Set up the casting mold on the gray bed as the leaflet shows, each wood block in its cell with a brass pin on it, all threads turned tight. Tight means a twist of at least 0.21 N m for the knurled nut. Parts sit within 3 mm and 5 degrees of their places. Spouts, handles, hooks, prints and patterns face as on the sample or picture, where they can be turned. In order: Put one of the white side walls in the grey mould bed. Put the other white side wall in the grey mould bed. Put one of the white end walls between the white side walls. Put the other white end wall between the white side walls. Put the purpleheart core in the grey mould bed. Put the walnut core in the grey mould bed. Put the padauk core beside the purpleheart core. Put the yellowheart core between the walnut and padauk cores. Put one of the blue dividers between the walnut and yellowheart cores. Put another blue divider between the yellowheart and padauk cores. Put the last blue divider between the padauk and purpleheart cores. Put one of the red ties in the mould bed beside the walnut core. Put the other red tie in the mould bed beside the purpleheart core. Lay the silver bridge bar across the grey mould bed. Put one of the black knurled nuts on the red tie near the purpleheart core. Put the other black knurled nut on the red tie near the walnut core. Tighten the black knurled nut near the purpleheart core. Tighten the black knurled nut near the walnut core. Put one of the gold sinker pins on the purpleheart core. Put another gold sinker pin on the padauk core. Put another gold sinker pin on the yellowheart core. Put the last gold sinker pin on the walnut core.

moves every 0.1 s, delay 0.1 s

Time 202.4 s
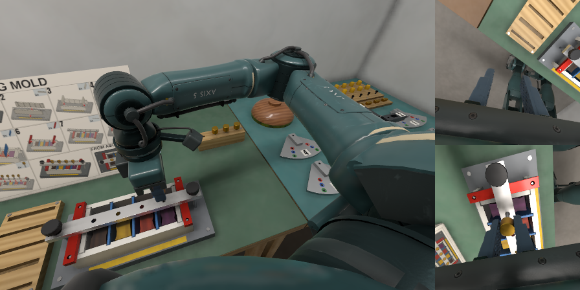C544 R470589306501600499531499405021e534541342 L394560253500600500575500566042e375526183

R500512500
R500507500
R500502500500500500511
R500500500
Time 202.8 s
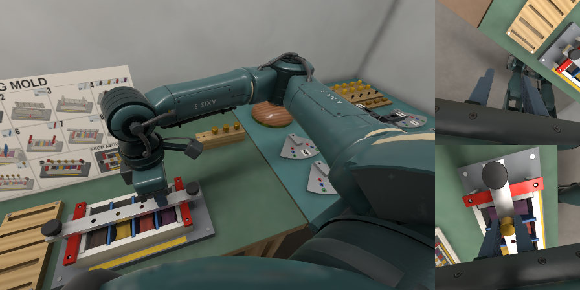C544 R470593306501600499531499405021e535544342 L394560253500600500575500566042e375526183

hold
hold
hold
hold
